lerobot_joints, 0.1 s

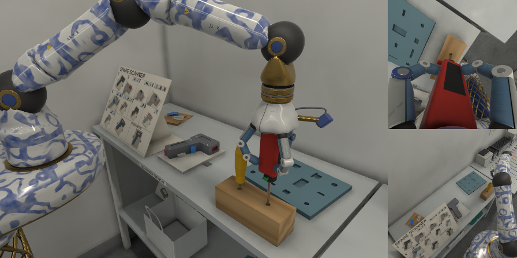R joints 33 53 -38 66 32 72 112, 420 -458 984, 0 2 -100, -100 2 0, 44, tips 0 -32 134, 26 11 132, -22 19 133. Torso joints 574. Base. Camera -13 -743 1303, 57 71 -42, 77 -64 -5
{"j1.pos": 32.5, "j2.pos": 53.4, "j3.pos": -38.4, "j4.pos": 65.8, "j5.pos": 32.3, "j6.pos": 71.6, "j7.pos": 111.8, "grip.pos": 31, "thumb_x.pos": 0.0, "thumb_y.pos": -32.0, "thumb_z.pos": 134.4, "index_x.pos": 26.2, "index_y.pos": 10.7, "index_z.pos": 131.7, "middle_x.pos": -22.5, "middle_y.pos": 19.0, "middle_z.pos": 133.3, "t1.pos": 574.1, "forward.pos": 0.0, "left.pos": 0.0, "turn_left.pos": 0.0}

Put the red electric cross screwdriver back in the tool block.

{"j1.pos": 32.5, "j2.pos": 54.8, "j3.pos": -37.7, "j4.pos": 67.4, "j5.pos": 33.2, "j6.pos": 68.7, "j7.pos": 111.1, "grip.pos": 20, "thumb_x.pos": 0.0, "thumb_y.pos": -8.6, "thumb_z.pos": 120.5, "index_x.pos": -0.7, "index_y.pos": -5.3, "index_z.pos": 110.5, "middle_x.pos": 4.4, "middle_y.pos": 3.5, "middle_z.pos": 111.5, "t1.pos": 574.2, "forward.pos": 0.0, "left.pos": 0.0, "turn_left.pos": 0.0}
